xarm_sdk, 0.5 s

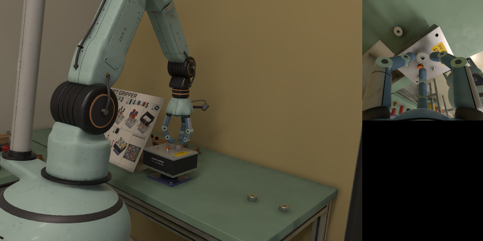R 389 76 144, 1 0 -100, -91 -42 -1, 35, tips 0 -25 146, 22 12 146, -22 13 146. Base. Camera -478 -728 472, 72 66 -22, 68 -73 5
arm.set_servo_cartesian([389.3, 75.6, 144.0, -179.4, -0.2, -65.1])
arm.set_gripper_position(207)
arm.move_thumb(0.0, -25.4, 146.4)
arm.move_index(21.7, 12.5, 146.5)
arm.move_middle(-22.1, 12.8, 146.5)
base.move(0.0, 0.0, 0.0)

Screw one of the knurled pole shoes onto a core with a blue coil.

arm.set_servo_cartesian([389.2, 75.3, 138.2, -179.8, -0.5, -11.5])
arm.set_gripper_position(208)
arm.move_thumb(0.0, -25.5, 146.3)
arm.move_index(21.8, 12.6, 146.4)
arm.move_middle(-21.6, 12.4, 146.5)
base.move(0.0, 0.2, 0.0)
